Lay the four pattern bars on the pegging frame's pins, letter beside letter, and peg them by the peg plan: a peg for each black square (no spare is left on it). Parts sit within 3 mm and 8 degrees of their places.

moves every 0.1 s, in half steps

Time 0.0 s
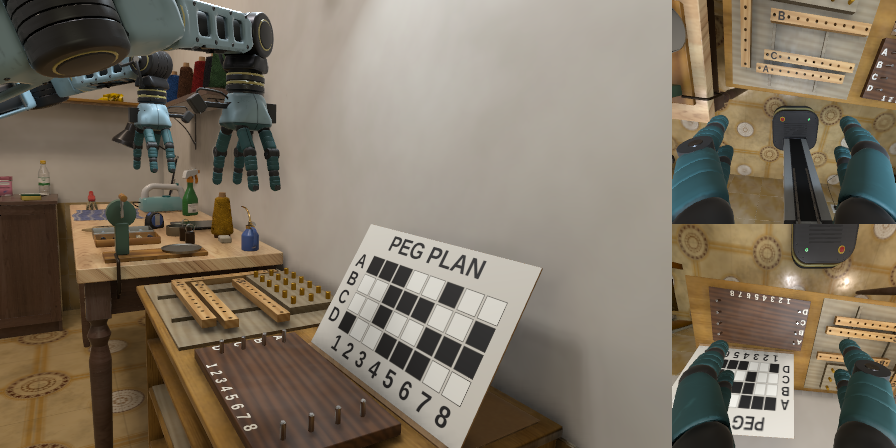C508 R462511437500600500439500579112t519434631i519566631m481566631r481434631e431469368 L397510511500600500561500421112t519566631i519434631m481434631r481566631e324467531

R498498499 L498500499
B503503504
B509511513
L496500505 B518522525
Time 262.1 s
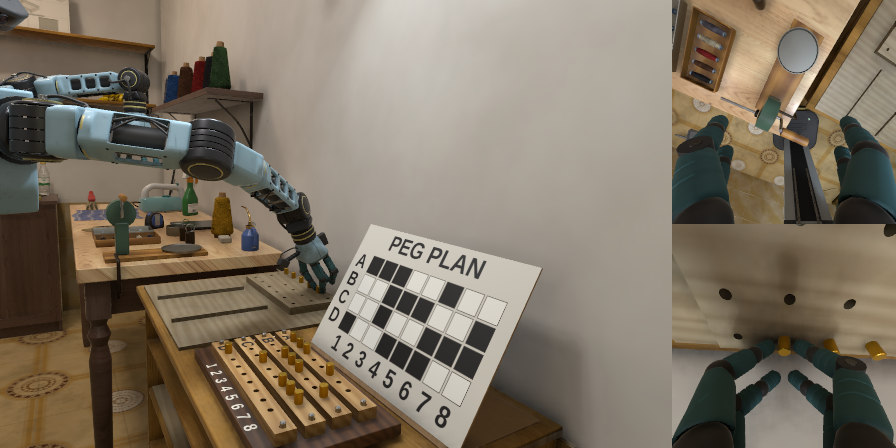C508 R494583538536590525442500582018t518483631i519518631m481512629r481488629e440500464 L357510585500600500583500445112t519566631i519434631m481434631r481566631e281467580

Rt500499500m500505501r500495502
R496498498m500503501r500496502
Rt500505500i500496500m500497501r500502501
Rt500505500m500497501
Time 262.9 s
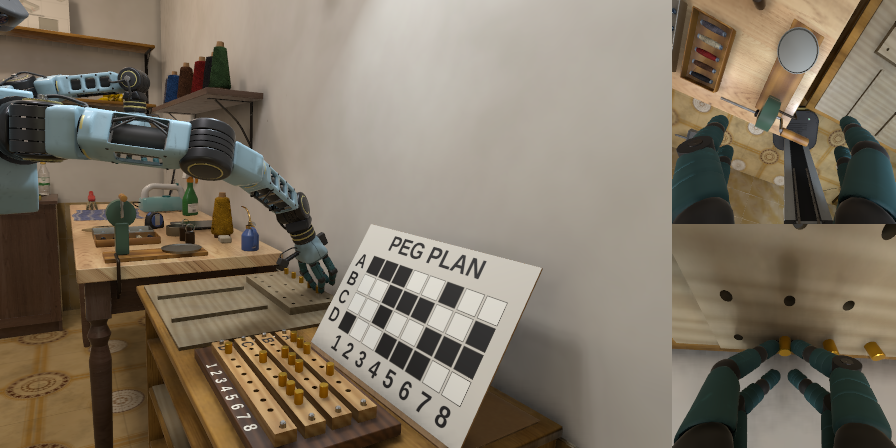C508 R494582538536590525442500582010t518488631i519514631m481511631r481489631e440500463 L357510585500600500583500445112t519566631i519434631m481434631r481566631e281467580

Rt500507497i500490496m500491496r500509496
Rt500511494i500483492m500485492r500514492
Rt500511495i500483492r500514493
Rt500512495i500481492m500487494r500513494
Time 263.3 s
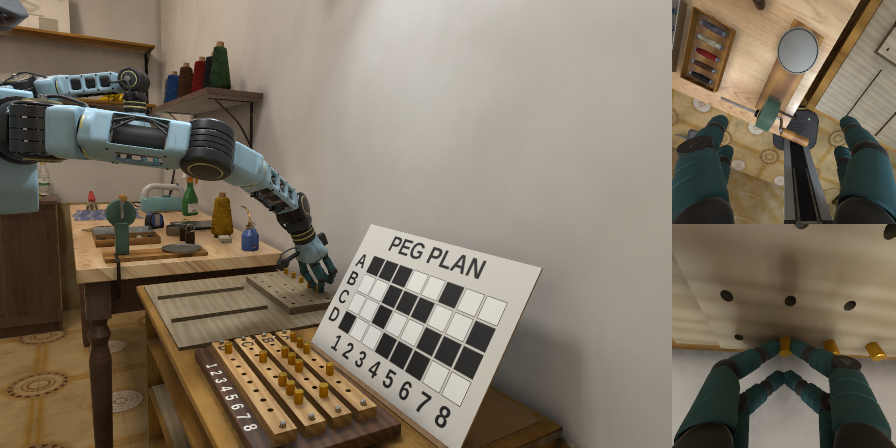C508 R494583538536590525442500582007t518490630i519513631m481506628r481494628e440500463 L357510585500600500583500445112t519566631i519434631m481434631r481566631e281467580

Ri500481491
hold
Rm500487493
hold
R496496500
R496486500
R496474498e502486500
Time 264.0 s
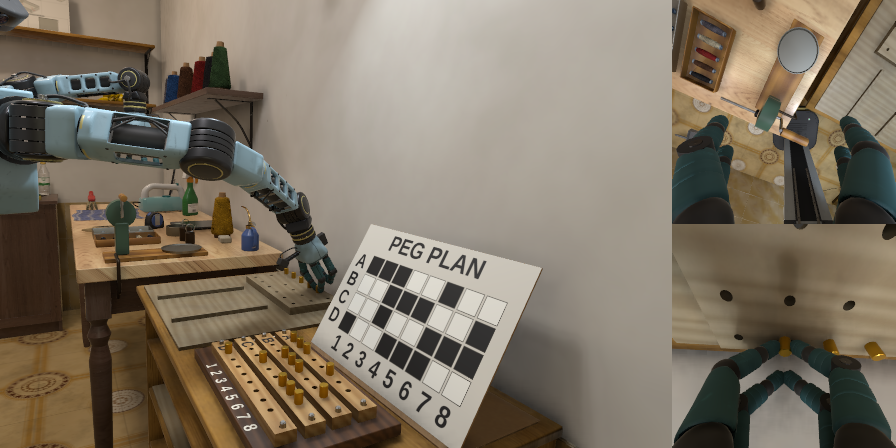C508 R494582538536590525442500582007t518490630i519513631m481505629r481494629e440500463 L357510585500600500583500445112t519566631i519434631m481434631r481566631e281467580

R498456498e502476494
R496442494500502500500
R494426476502510500500
R487420450500518500500
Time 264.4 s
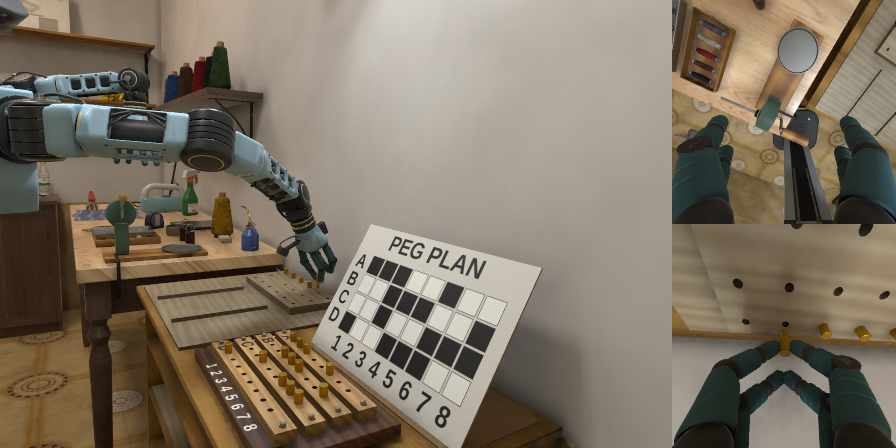C508 R494574537536590525443500582007t518490630i519513631m481505629r481494629e441495460 L357510585500600500583500445112t519566631i519434631m481434631r481566631e281467580

R480434416500524500500
R474456389500528500500
R471478371500530500500
R469490365500530500500
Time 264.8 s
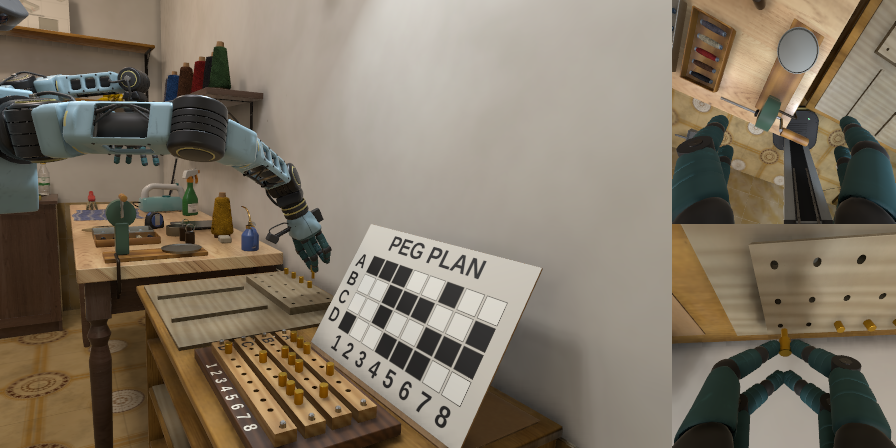C508 R491565521540590520456500590007t518490630i519513631m481505629r481494629e440492442 L357510585500600500583500445112t519566631i519434631m481434631r481566631e281467580

R469496363498530502500
R469498363498530502500
R469500363498530502500
R469500363500532500500
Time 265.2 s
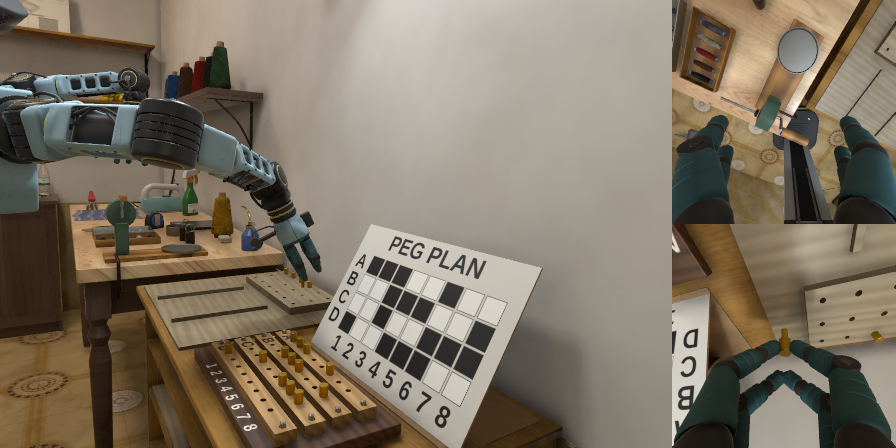C508 R486565498542590513472500596007t518490630i519513631m481505629r481494629e435496422 L357510585500600500583500445112t519566631i519434631m481434631r481566631e281467580

R469500363500532500500e434534397
R469500363498532500500e426542403
R467500363498530502500e420538412
R467500363498530502500e414534420
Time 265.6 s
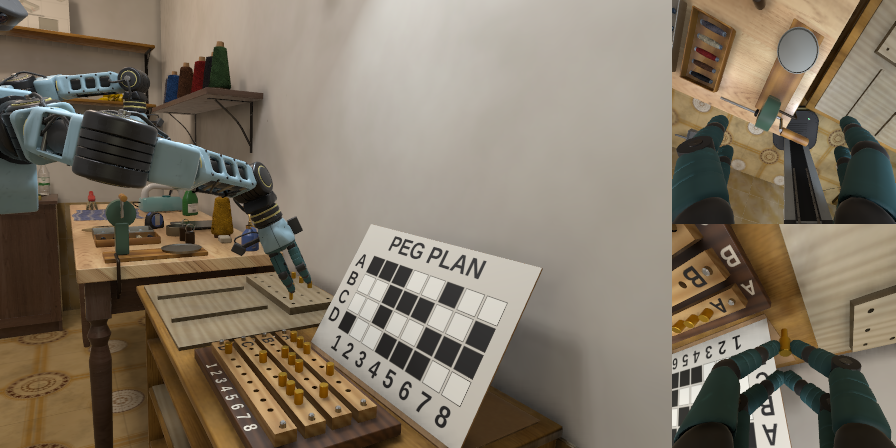C508 R482565475544590506489499599007t518490630i519513631m481505629r481494629e423502405 L357510585500600500583500445112t519566631i519434631m481434631r481566631e281467580

R469500363498530500500e408528426
R469500361498532500500
R469500361498532500500
R469500361498532500500
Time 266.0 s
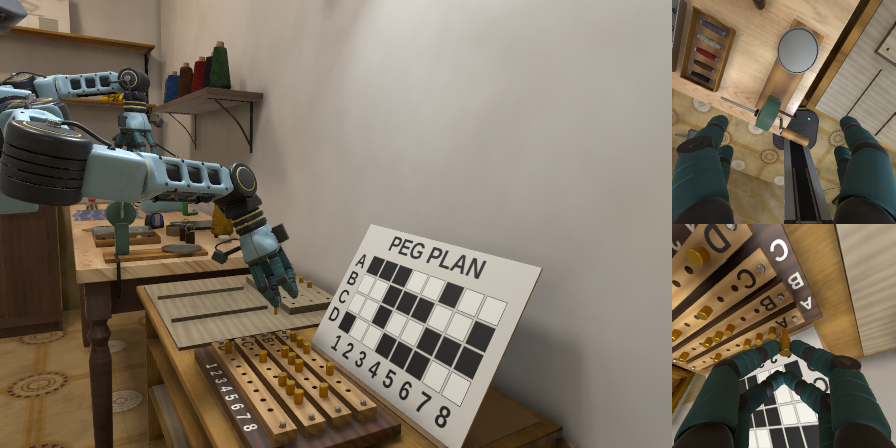C508 R477565453544590498506499600007t518490630i519513631m481505629r481494629e407506393 L357510585500600500583500445112t519566631i519434631m481434631r481566631e281467580

R469500361498530500500e403508458
R469500363498530500500e403506464
R471504367498530500500e409504472
R471512377498528500500e422500480
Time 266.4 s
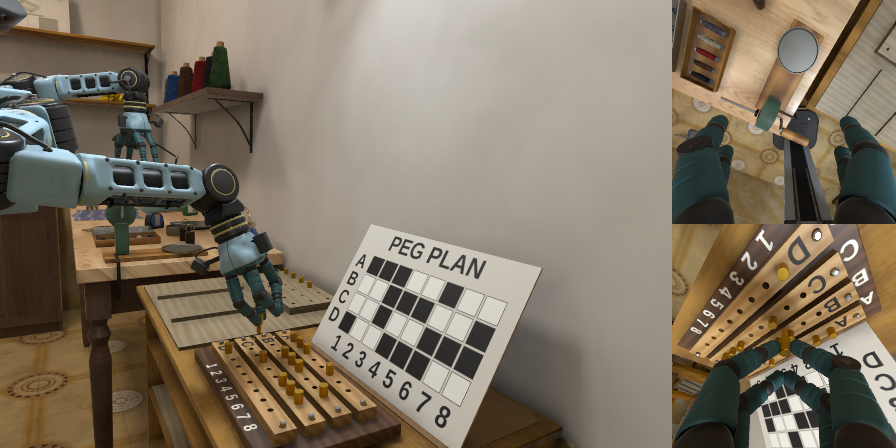C508 R472565430543590490523500597007t518490630i519513631m481505629r481494629e390507387 L356510585500600500583500445112t519566631i519434631m481434631r481566631e281467580

R478522404500524500500
R485530436500516500500
R491530466500510500500
R496526486
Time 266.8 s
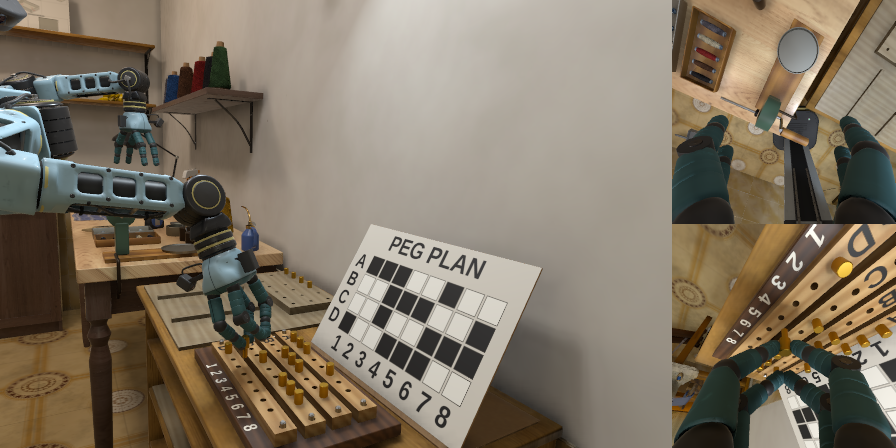C508 R470570417541590486533499594007t518490630i519513631m481505629r481494629e383507385 L357510585500600500583500445112t519566631i519434631m481434631r481566631e281467580

R496518494
hold
R496504500
R498500500
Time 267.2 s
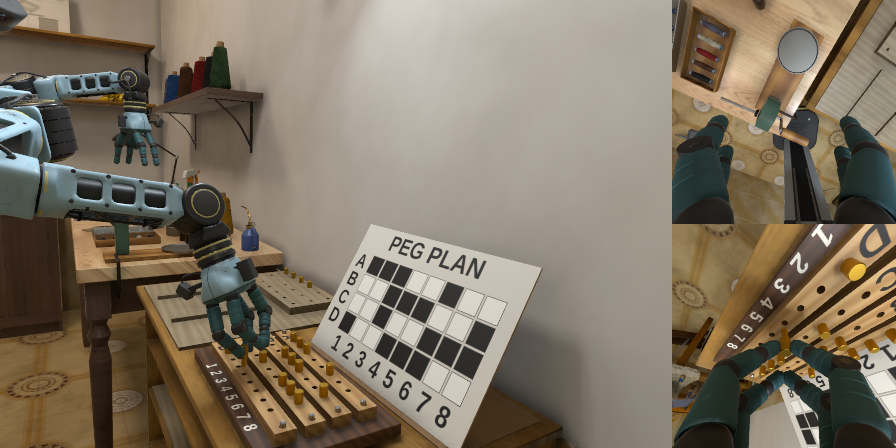C508 R470572416541590485534500594007t518490630i519513631m481505629r481494629e383508385 L357510585500600500583500445112t519566631i519434631m481434631r481566631e281467580

hold
hold
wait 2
R498502500
R498506500e508490500
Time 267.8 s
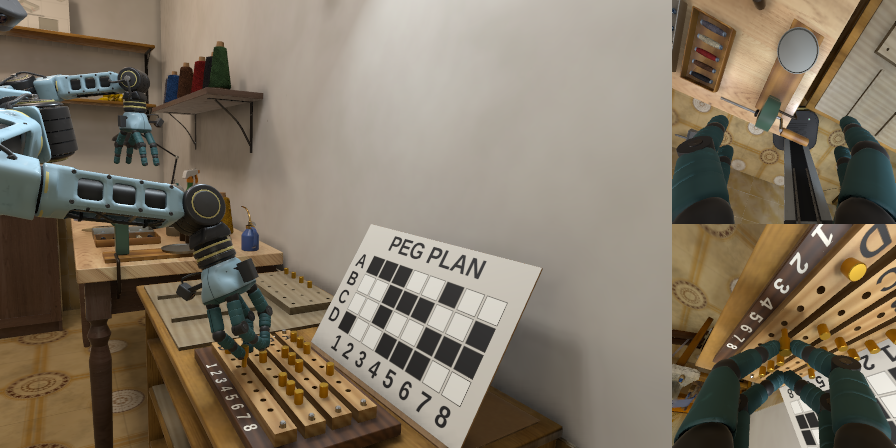C508 R470573417541590485534500594007t518490630i519513631m481505629r481494629e383508385 L357510585500600500583500445112t519566631i519434631m481434631r481566631e281467580

R498510500e510486500
R498512500e514480500
R498512500500500500500t500510496i500480491m500488494
R496512498
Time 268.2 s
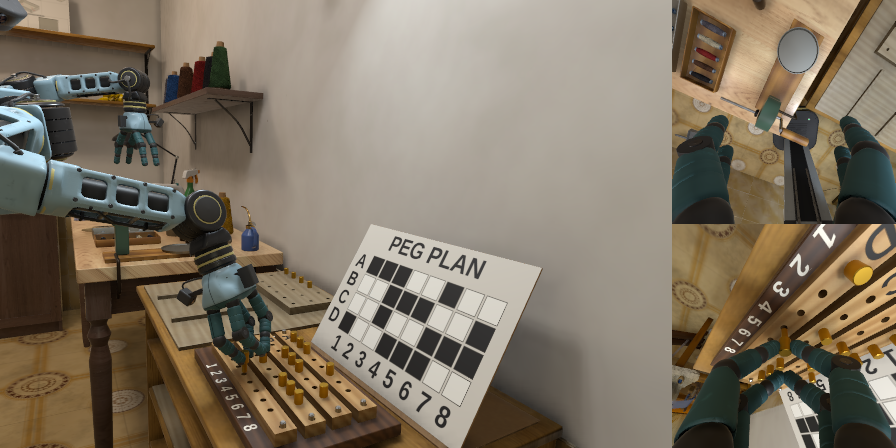C508 R470575417541590485534500594007t518489630i519513631m481505629r481494629e385505385 L357510585500600500583500445112t519566631i519434631m481434631r481566631e281467580

R496512500
R498512500
R498512500
R498512500
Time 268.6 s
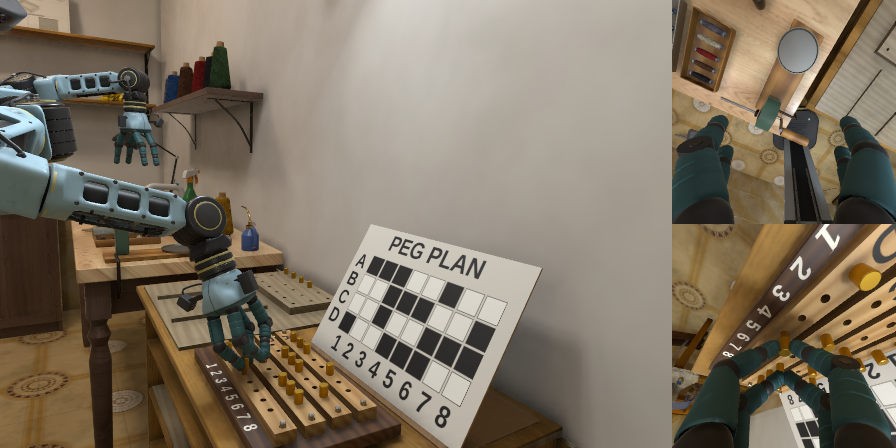C508 R470577417541590485534500594007t518489631i519512630m481505629r481494629e385505385 L357510585500600500583500445112t519566631i519434631m481434631r481566631e281467580

R498512500
R498512500t500508497i500486494m500491496r500509496
R498508500t500503499i500495498m500497499r500503499
Rt500499500i500501500m500501500r500499500
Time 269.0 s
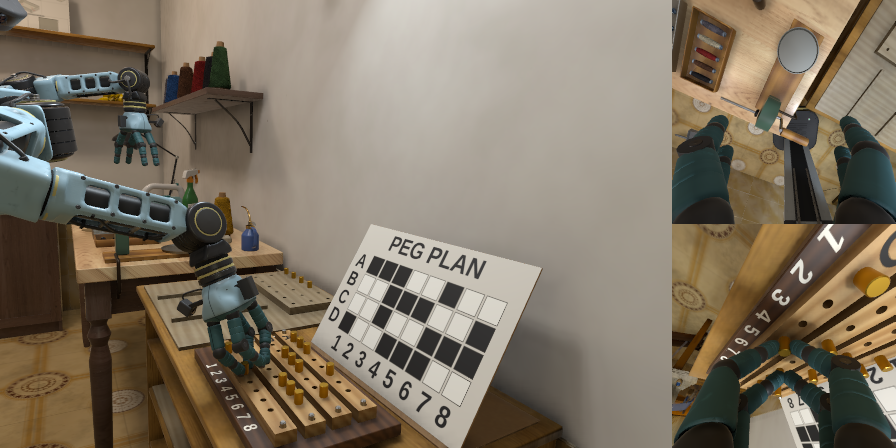C508 R470579417541590485534500594008t518488631i519513631m481506629r481494629e386506385 L357510585500600500583500445112t519566631i519434631m481434631r481566631e281467580

Rt500497500i500503500m500503500r500497500
Rt500495500i500505500m500505500r500495500
Rt500492500i500508500m500510501r500491501
Rt500494500i500505500m500510501r500491501
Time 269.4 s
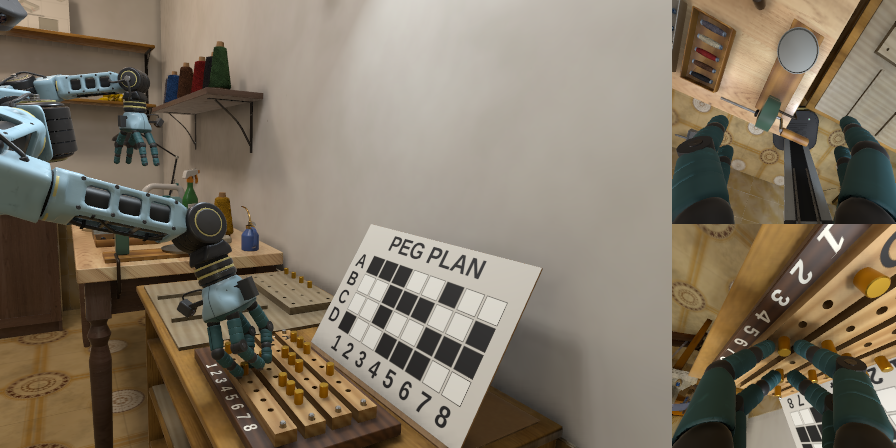C508 R470579417541590485534500594021t518482631i519519631m481513630r481487630e386506385 L357510585500600500583500445112t519566631i519434631m481434631r481566631e281467580

Rt500497500i500502500m500508501r500492501
Rr500495501
hold
Rm500502501
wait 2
R498478498
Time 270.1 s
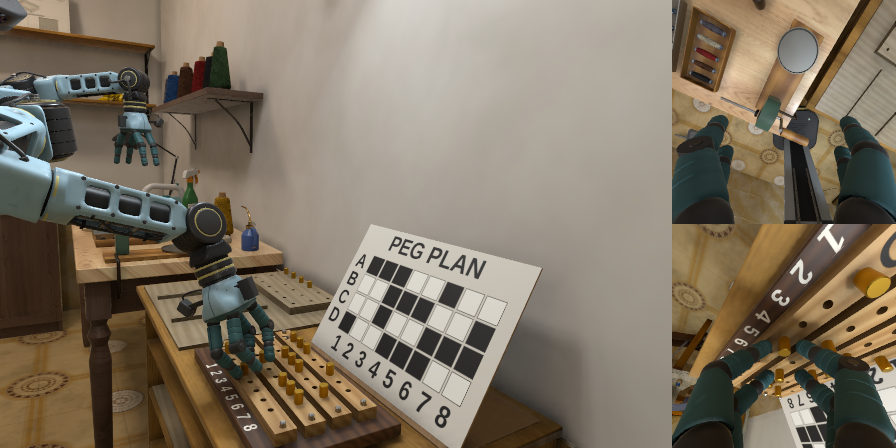C508 R470579417541590485534500594023t518480631i519520631m481520631r481481631e386506385 L357510585500600500583500445112t519566631i519434631m481434631r481566631e281467580

R498456506500498500500
R503440536500488500500r500499500
R508440574500480500500
R512456608500472500500e556498515
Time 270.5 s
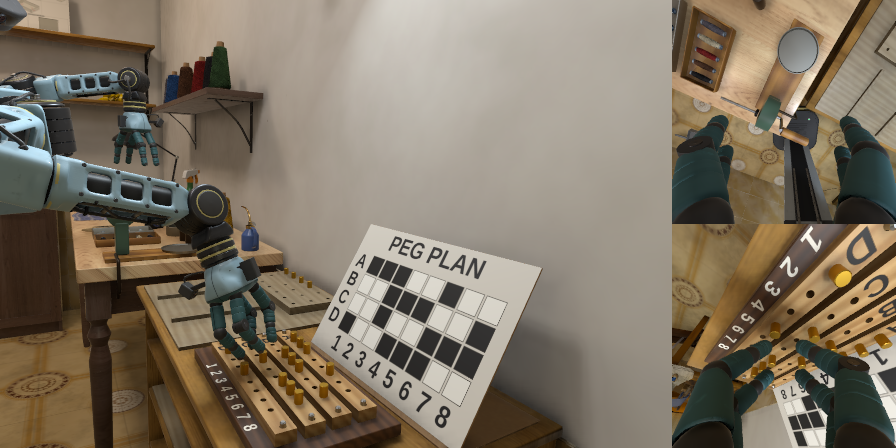C508 R470572422542590487529500596023t518480631i519520631m481520631r481481631e387504385 L356510585500600500583500445112t519566631i519434631m481434631r481566631e281467580

R517476628500470500500e574506522
R517490640500468500500
R517494642500468498500
R517496642500468498500
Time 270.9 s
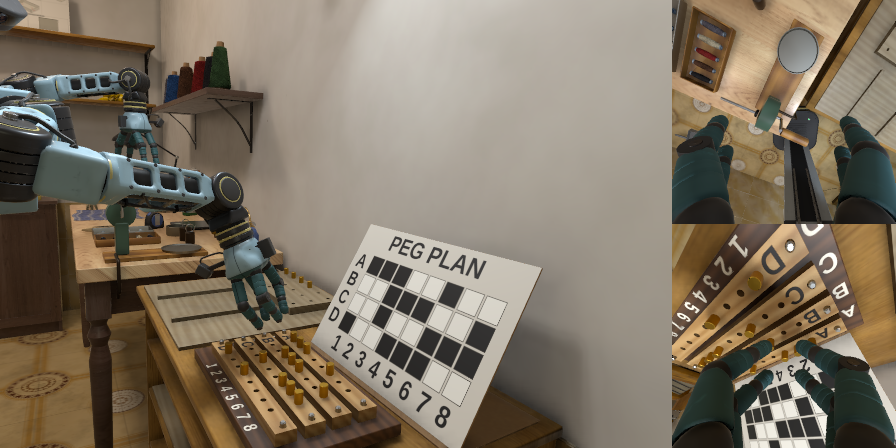C508 R474569444543590494512500599023t518480631i519520631m481520631r481480631e401504390 L357510585500600500583500445112t519566631i519434631m481434631r481566631e281467580

R517496644502468500500
R517498644502468500500e599492568
R517498644502468500500
R517496642502468500500
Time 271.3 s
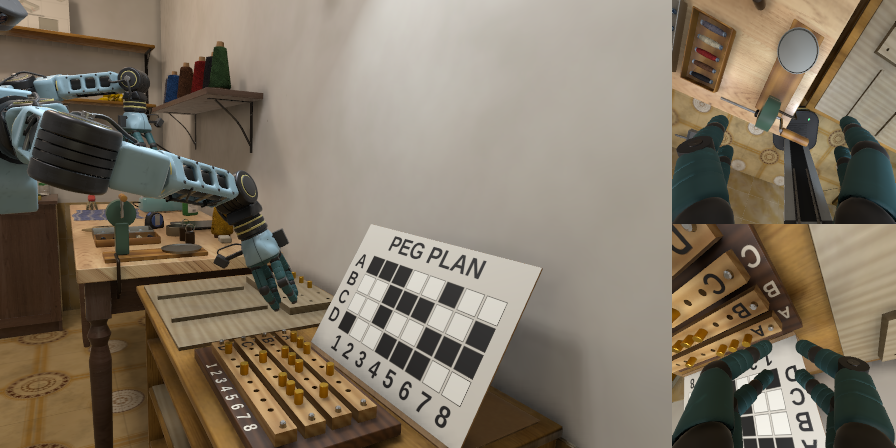C508 R477569468544590502494500600023t518480631i519520631m481520631r481480631e418502401 L357510585500600500583500445112t519566631i519434631m481434631r481566631e281467580

R517496642502468500500
R517496642500468500500
R517498644502468500500
R517498644502468500500
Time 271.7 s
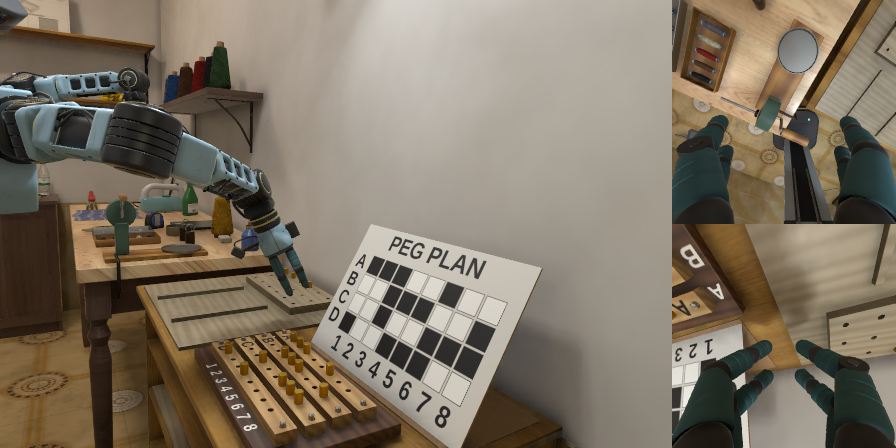C508 R480569492542590510476501597023t518480631i519520631m481520631r481480631e432497417 L357510585500600500583500445112t519566631i519434631m481434631r481566631e281467580

R517498644502466500500
R517496642502466498500e541476623
R517496642502468498500e533478625
R519496642502468498500e523482630
